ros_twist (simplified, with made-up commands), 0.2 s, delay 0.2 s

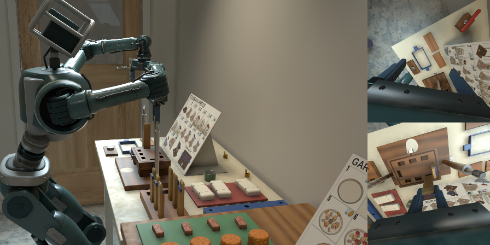R 424 38 219, 2 -1 -100, 1 100 -1, 27. L 440 383 306, 0 0 -100, 77 -63 0, 110. Base. Camera 39 -1617 658, 28 92 -26, 96 -28 3

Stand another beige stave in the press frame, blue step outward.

right_twist: {linear: {x: 0.009, y: -0.004, z: -0.045}, angular: {x: 0.04, y: 0.03, z: 0.01}}
right_gripper: {position: 0.019}
left_twist: {linear: {x: 0.000, y: 0.000, z: 0.000}, angular: {x: 0.00, y: 0.00, z: 0.00}}
left_gripper: {position: 0.110}
cmd_vel: {linear: {x: 0.000, y: 0.000}, angular: {z: 0.00}}
